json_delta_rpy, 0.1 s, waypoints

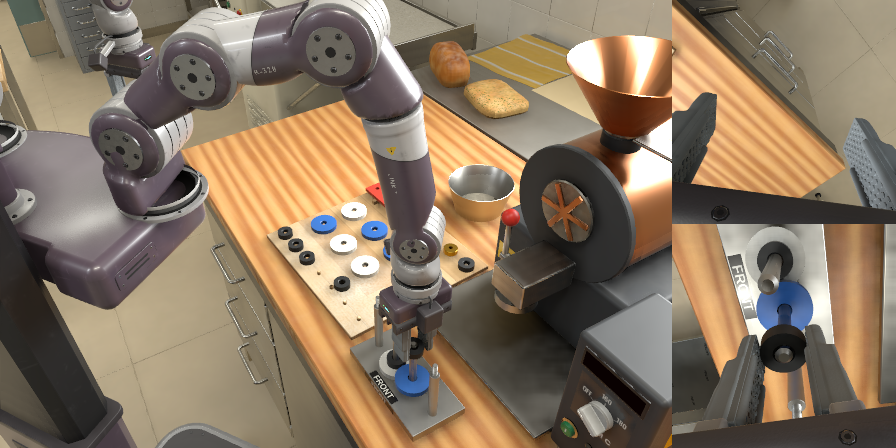R 129 -548 128, 0 1 -100, 81 -58 -1, 32. L 335 100 316, 0 0 -100, 0 100 0, 94. Base. Camera -425 -744 847, 68 38 -63, 44 -89 -7

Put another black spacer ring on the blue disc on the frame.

{"right": {"position": {"x": 0.2, "y": -0.1, "z": -48.8}, "rotation": {"roll": -0.2, "pitch": -0.1, "yaw": 0.1}, "grip": 0.24}, "left": {"position": {"x": 0.6, "y": -0.5, "z": -0.2}}, "base": {"forward": 0.3, "left": 0.0, "turn_left": 0.0}}
